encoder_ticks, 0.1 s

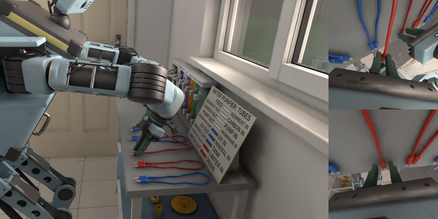R joints 123 24 -118 96 -64 81 51, 405 -140 22, -49 -11 -87, 20 -98 1, 28. L joints 112 21 -101 81 -44 72 25, 434 -5 71, -58 -49 -65, -12 -74 67, 13. Torso joints 365. Base. Camera 274 -1024 524, 22 91 -35, 97 -21 8
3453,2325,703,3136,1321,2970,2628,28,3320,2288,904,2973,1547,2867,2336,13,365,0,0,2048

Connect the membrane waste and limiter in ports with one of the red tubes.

3442,2328,701,3130,1313,2957,2628,28,3320,2288,904,2973,1547,2867,2335,0,365,0,0,2048
